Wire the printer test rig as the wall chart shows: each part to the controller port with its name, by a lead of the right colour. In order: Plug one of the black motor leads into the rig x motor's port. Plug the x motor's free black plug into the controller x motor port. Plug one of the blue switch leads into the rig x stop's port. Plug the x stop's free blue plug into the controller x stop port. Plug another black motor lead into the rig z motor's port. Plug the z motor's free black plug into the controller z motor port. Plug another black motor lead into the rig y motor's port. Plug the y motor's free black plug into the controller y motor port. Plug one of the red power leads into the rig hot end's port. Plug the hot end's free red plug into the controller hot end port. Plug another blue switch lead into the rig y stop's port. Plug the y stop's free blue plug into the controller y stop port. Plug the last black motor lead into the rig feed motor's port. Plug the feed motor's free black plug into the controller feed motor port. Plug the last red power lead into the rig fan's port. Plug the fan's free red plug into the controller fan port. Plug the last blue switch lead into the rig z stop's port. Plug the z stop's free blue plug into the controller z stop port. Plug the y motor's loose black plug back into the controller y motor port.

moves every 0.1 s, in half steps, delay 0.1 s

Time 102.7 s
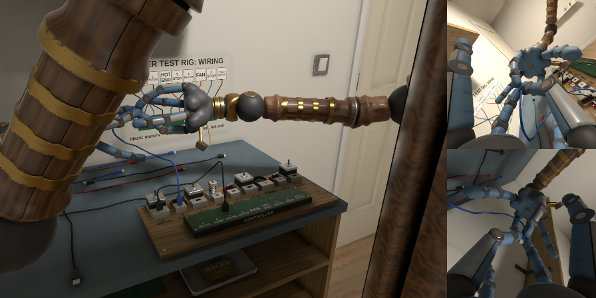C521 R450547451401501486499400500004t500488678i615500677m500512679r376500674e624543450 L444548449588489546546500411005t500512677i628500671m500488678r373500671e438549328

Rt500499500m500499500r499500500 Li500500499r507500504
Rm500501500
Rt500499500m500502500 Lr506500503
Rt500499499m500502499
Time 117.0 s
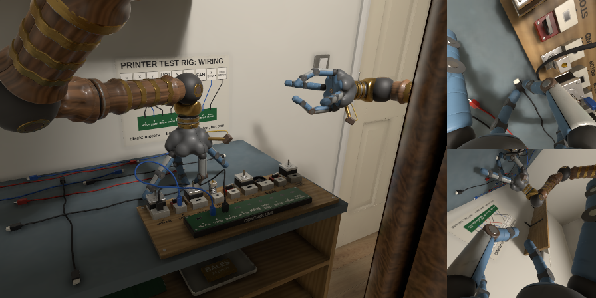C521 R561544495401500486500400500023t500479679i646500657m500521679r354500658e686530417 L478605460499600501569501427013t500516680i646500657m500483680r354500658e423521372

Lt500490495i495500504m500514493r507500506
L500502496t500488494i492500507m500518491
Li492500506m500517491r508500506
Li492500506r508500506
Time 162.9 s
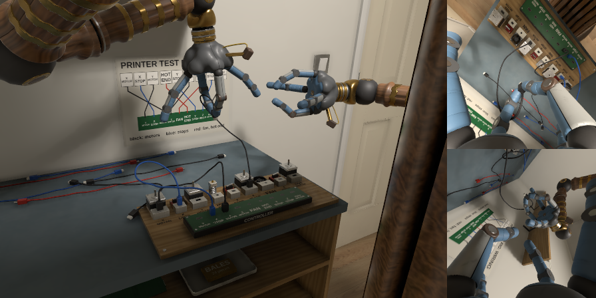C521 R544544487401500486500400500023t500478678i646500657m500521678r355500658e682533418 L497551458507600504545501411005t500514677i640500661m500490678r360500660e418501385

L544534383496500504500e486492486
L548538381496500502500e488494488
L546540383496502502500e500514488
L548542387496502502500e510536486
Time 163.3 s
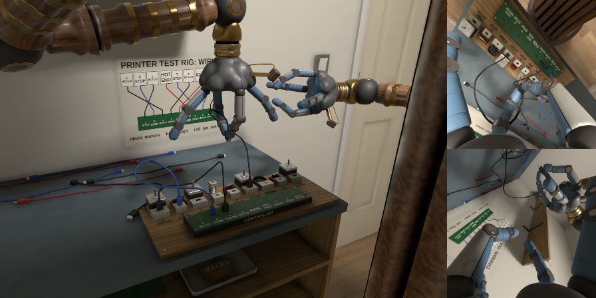C521 R543543486401500486500400500023t500478678i646500657m500521678r355500658e682533418 L507560433501600502545502411005t500514677i640500661m500490678r360500660e416501382

L542548401496500502500e514542486
L527568428496500502500e514542482
L515584458e510540478
L502590486e506534476
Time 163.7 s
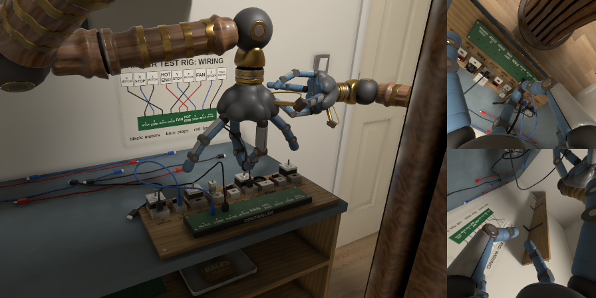C521 R544543487401500486500400500023t500478678i646500657m500521678r355500658e682533418 L515573415499600501545501411005t500514677i640500661m500490678r360500660e419510378

L494580508e504524482
L483552528e500508490
L479526540e498496498
L481512536
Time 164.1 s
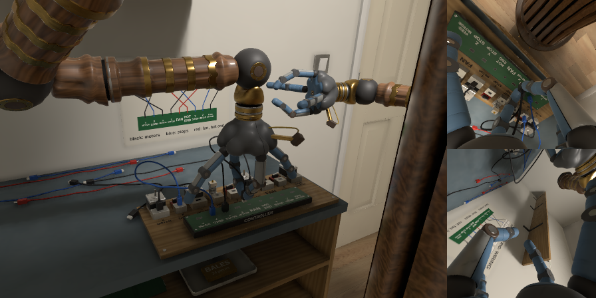C521 R543543487401500486500400500023t500478678i646500657m500521678r355500658e682533418 L514587417499600500545500411005t500514677i640500661m500490678r360500660e419514376

L486504522
L492498508
L498498500
hold
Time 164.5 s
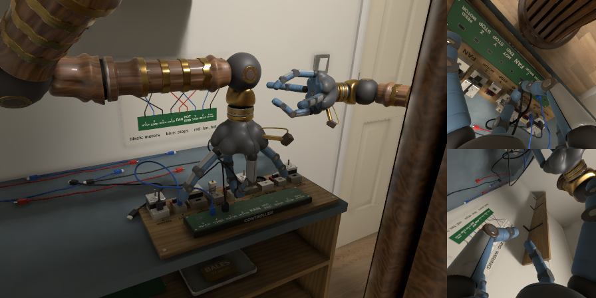C521 R543543487401500486500400500023t500478678i646500657m500521678r355500658e682533418 L511589423499600500545500411005t500514677i640500661m500490678r360500660e419513376

hold
hold
L500508500
L500518500
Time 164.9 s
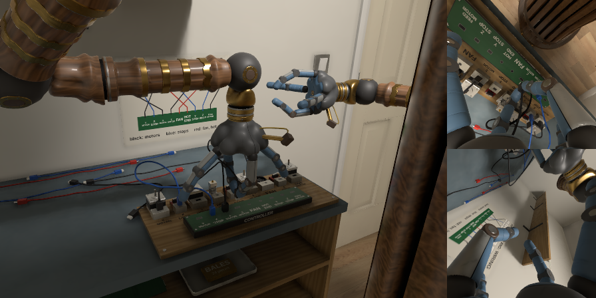C521 R543543487401500486500400500023t500478678i646500657m500521678r355500658e682533418 L511589423499600500545500411005t500514677i640500661m500490678r360500660e419513376

L500520498
L500516498
L500512498
L500510496
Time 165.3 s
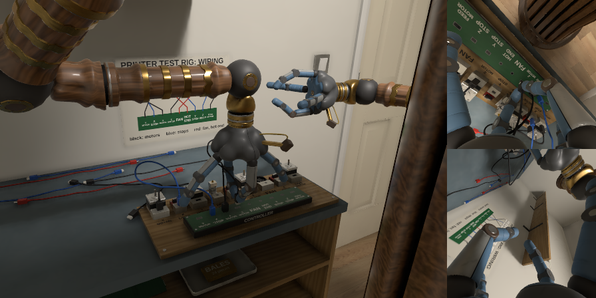C521 R543543487401500486500400500023t500478678i646500657m500521678r355500658e682533418 L511594424499600500545500411005t500514677i640500661m500490678r360500660e420515375

L498510496
L498510498
hold
hold
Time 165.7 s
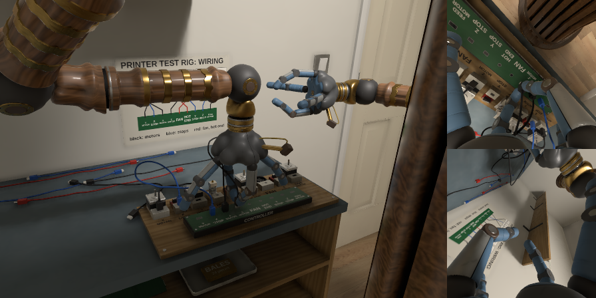C521 R543543487401500486500400500023t500478678i646500657m500521678r355500658e682533418 L511595423499600500545500411004t500514677i640500661m500490678r360500660e420515374

L500508498
L500510498
L498512498
L498514498
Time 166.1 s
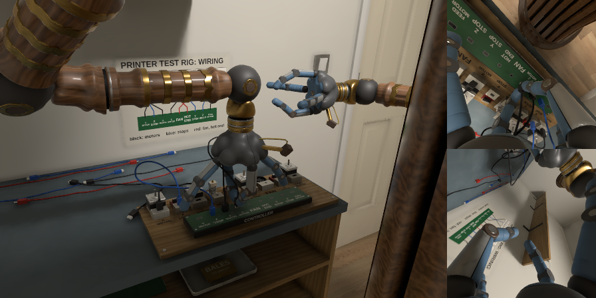C521 R543543487401500486500400500023t500478678i646500657m500521678r355500658e682533418 L511596423499600500545500411004t500514677i640500661m500490678r360500660e420515374

hold
L500510498
hold
hold
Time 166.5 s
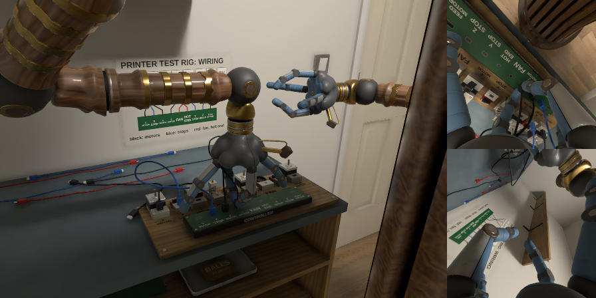C521 R543544487401500486500400500023t500478678i646500657m500521678r355500658e682533418 L511597423499600500545500411004t500514677i640500661m500490678r360500660e420516374

Lt500476484i502500499m500539466r498500499
Lt500508503m500492500r498500500
Lt500510503i502500500m500485501r498500500
Lt500510503m501483501r499500500
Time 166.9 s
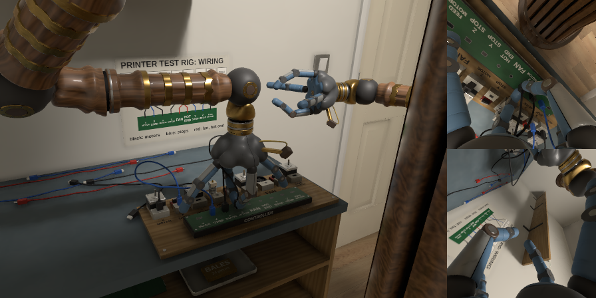C521 R543543487401500486500400500023t500478678i646500657m500521678r355500658e682533418 L511597423499600500545500411009t500516677i642500660m500488677r357500659e421516374

Lt500505501i502500499m501488502r497500498
Lt500499500i503500498m500498501
Lm500503501
Lm500504500
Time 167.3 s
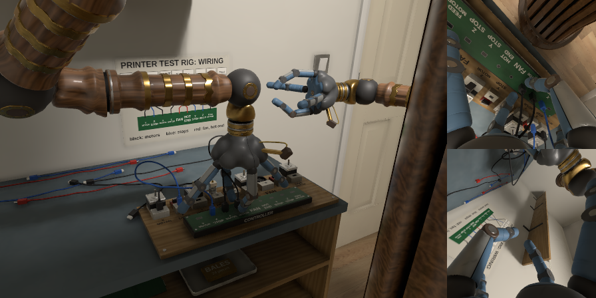C521 R543543487401500486500400500023t500478678i646500657m500521678r355500658e682533418 L511598424499600500545500411028t500523679i645500658m500475679r354500657e421516374

Lm500503500
hold
hold
L498494496
L500484496e496490506
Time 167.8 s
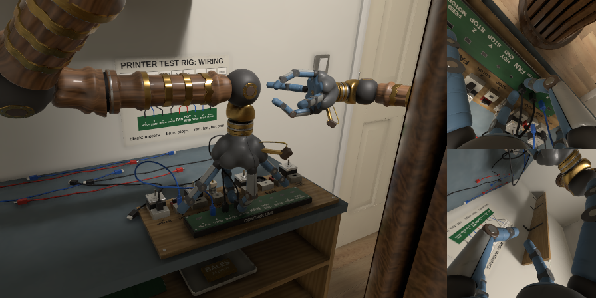C521 R543543487401500486500400500023t500478678i646500657m500521678r355500658e682533418 L511598423499600500545500411023t500522679i646500657m500479679r354500657e420516374

L508474502e502490516
L520468508e512494526
L526460510e515494532
L524454510e513490530
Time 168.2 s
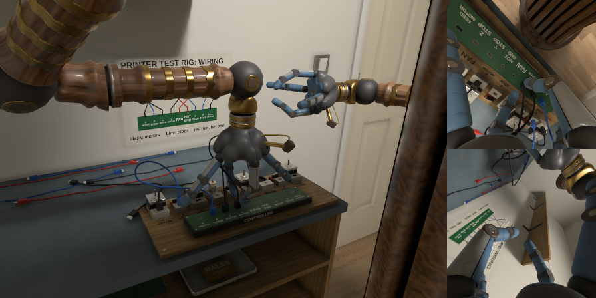C521 R543543487401500486500400500023t500478678i646500657m500521678r355500658e682533418 L513593424499600500545500411023t500522679i646500657m500479679r354500657e421515377

L516450506e508486524
L506448500e498484514
L500460496e496486508
hold
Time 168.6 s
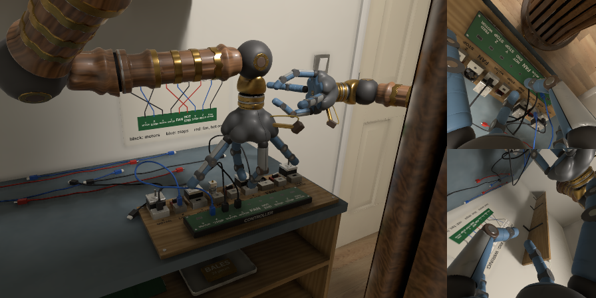C521 R543543487401500486500400500023t500478678i646500657m500521678r355500658e682533418 L517581426499600500545501411023t500522679i646500657m500479679r354500657e423511383

hold
hold
Lt500501500i502500498m500499500r497500497
Li500500499r498500497
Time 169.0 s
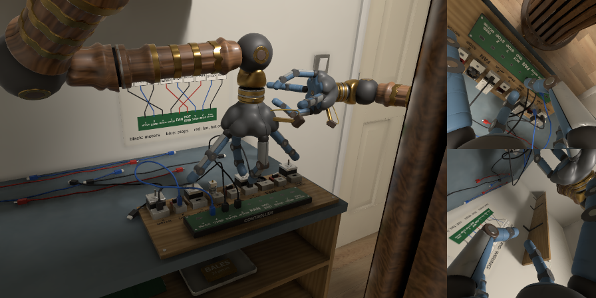C521 R543543487401500486500400500023t500478678i646500657m500521678r355500658e682533418 L517580426499600500545500411023t500522679i647500657m500479679r353500657e423511383

Li485500512r512500510
Li483500513r515500512
Li482500513r513500510
Li481500511r506500504
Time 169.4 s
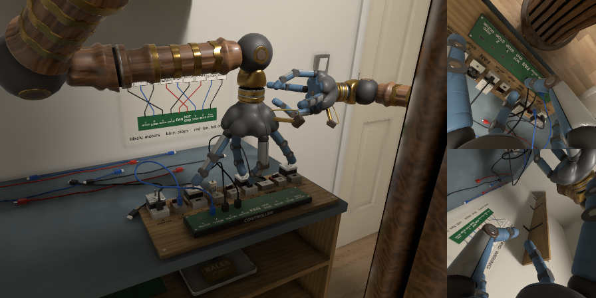C521 R543543487401500486500400500023t500478678i646500657m500521678r355500658e682533418 L517580426499600500545500411025t500523679i631500669m500478679r370500670e423511383

Li484500509
Li486500506
Li490500504
Li493500502
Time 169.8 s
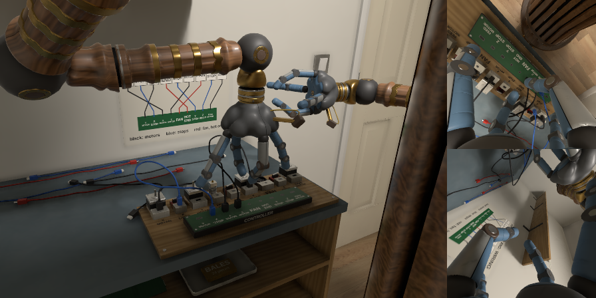C521 R543543487401500486500400500023t500478678i646500657m500521678r355500658e682533418 L517580426499600500545500411025t500523679i613500678m500478679r375500674e423511383

Li493500502
Li493500501
Li493500501
Li498500499r493500495
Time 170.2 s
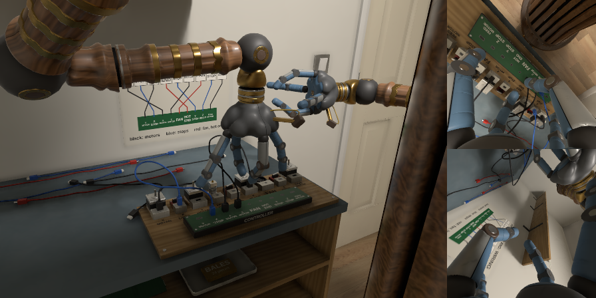C521 R543543487401500486500400500023t500478678i646500657m500521678r355500658e682533418 L517580426499600500545500411025t500523679i605500680m500478679r375500674e423511383

Li493500501
Li492500501r495500497
Li491500501
Li493500500r497500498
Li493500500r501500500
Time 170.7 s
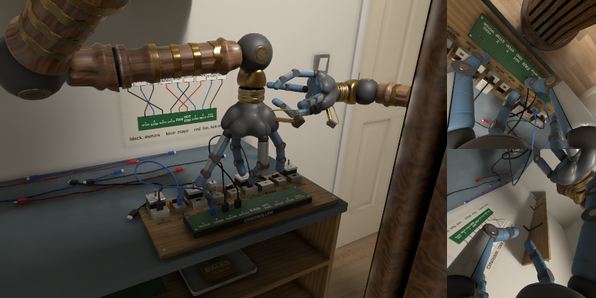C521 R543543487401500486500400500023t500478678i646500657m500521678r355500658e682533418 L517580426499600500545500411025t500523679i595500680m500478679r372500671e423511383

Li493500499r502500501
Li493500499r505500503
Li494500499r508500504
Li495500499r506500503
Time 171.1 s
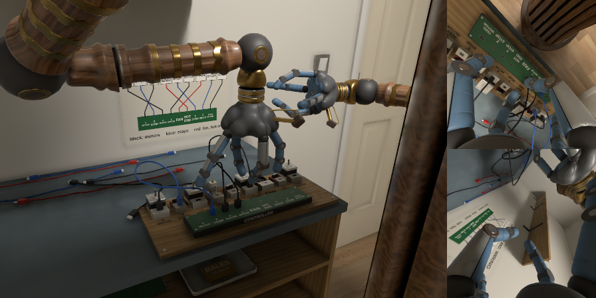C521 R543543487401500486500400500023t500478678i646500657m500521678r355500658e682533418 L517580426499600500545500411025t500523679i587500680m500478679r374500673e423511383

Lr504500502
Lr505500502
hold
Lr502500500
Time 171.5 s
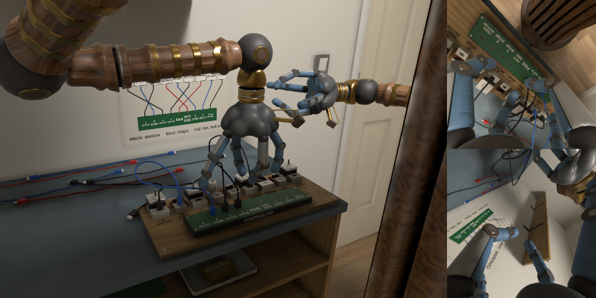C521 R543543487401500486500400500023t500478678i646500657m500521678r355500658e682533418 L517580426499600500545500411025t500523679i582500679m500478679r384500677e423511383

Lr503500500
Lr505500501
Lr507500502
Lr508500502
Lr508500502
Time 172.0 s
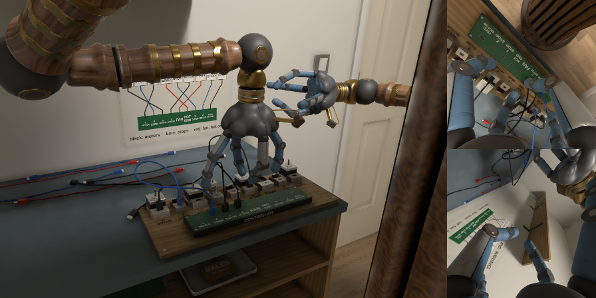C521 R543543487401500486500400500023t500478678i646500657m500521678r355500658e682533418 L517580426499600500545500411025t500523679i582500679m500478679r390500679e423511383

Lr507500501
Lr507500501
Lr507500501
Lr507500500
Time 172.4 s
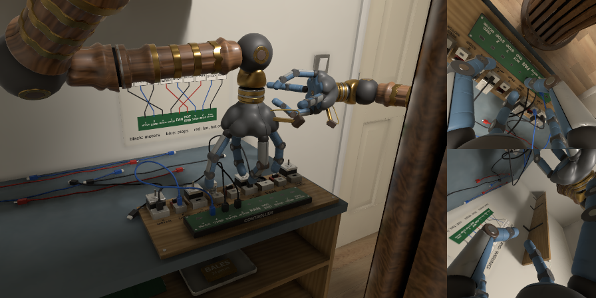C521 R543543487401500486500400500023t500478678i646500657m500521678r355500658e682533418 L517580426499600500545500411025t500523679i582500679m500478679r399500680e423511383

Lr506500500
Lr506500500
Lr507500500
L500494498r507500499
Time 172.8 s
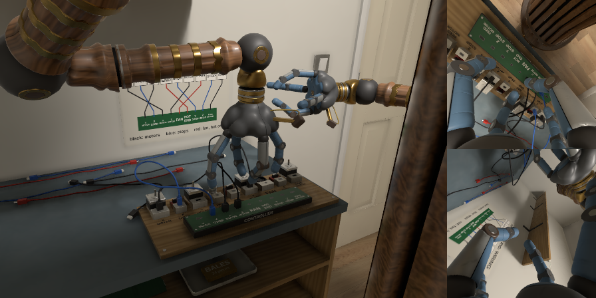C521 R543543487401500486500400500023t500478678i646500657m500521678r355500658e682533418 L517580426499600500545500411025t500523679i582500679m500478679r408500680e423511383

L498472500r506500499
L494448504500502498500r506500499
L482428512500514498500r505500499
L464420519500530500500e472434513
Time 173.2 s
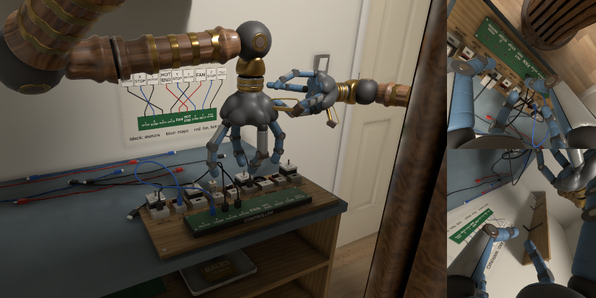C521 R543543487401500486500400500023t500478678i646500657m500521678r355500658e682533418 L516572427500600500543500410025t500523679i582500679m500478679r415500679e422509384

L443438527500550500500e460424501
L431464531500568500500e456430485
L425478531500574500500e458436477
L423480531500574500500e462438475
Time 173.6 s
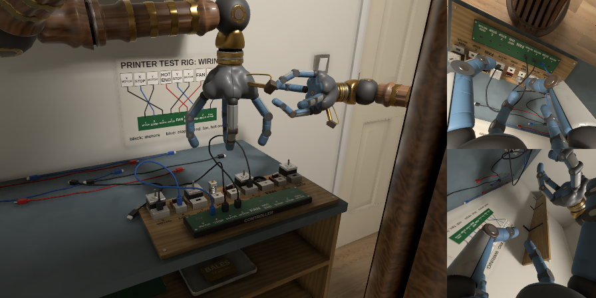C521 R543543487401500486500400500023t500478678i646500657m500521678r355500658e682533418 L501560435500600500494500400025t500523679i582500679m500478679r418500679e411490382

L425480531500572500500
L427480531500572500500
L427482529500570500500
L427482529500570502500e476452478
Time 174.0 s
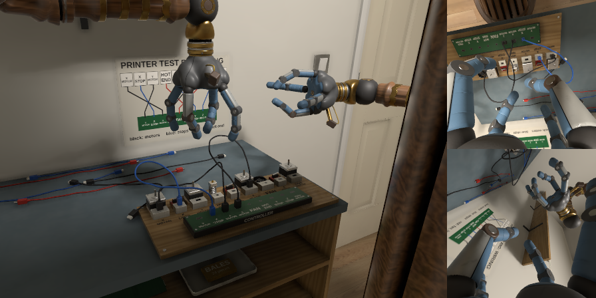C521 R543543487401500486500400500023t500478678i646500657m500521678r355500658e682533418 L484556442501600500442500418025t500523679i582500679m500478679r418500679e404479375

L429480529502570502500e482456482
L440484525502560500500e486466484
L456488517500544500500
L474492508500524502500
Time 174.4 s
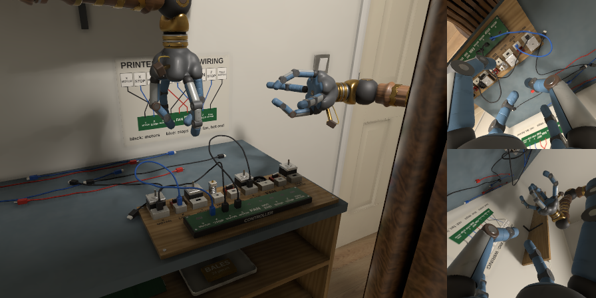C521 R543543487401500486500400500023t500478678i646500657m500521678r355500658e682533418 L472553448501600500414501449025t500523679i582500679m500478679r418500679e401472372

hold
hold
hold
L484502482500512500500t500499499i547500490m500501499r453500490
